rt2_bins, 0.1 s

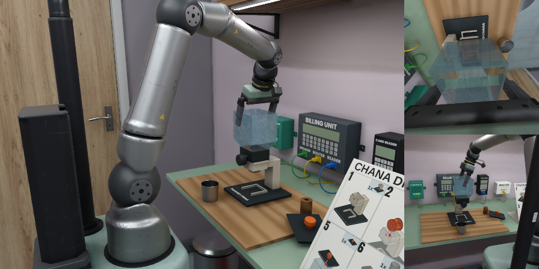R 495 218 280, 0 35 -94, -100 0 0, 110. Camera -105 -712 505, 39 89 -24, 91 -41 -3

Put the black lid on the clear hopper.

0 128 126 135 128 128 128 0
